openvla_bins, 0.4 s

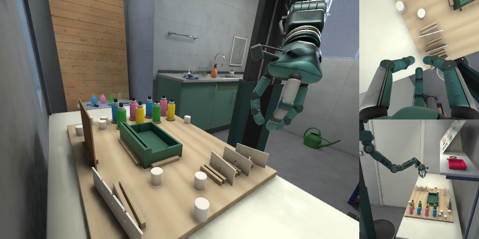R 197 4 361, -26 93 26, 30 -18 94, 22, tips 0 -20 153, 17 10 153, -17 10 153. Base. Camera 1158, 8 -93 -35

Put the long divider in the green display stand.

127 128 128 128 128 128 38 128 128 128 128 128 128 128 128 128 213 121 90
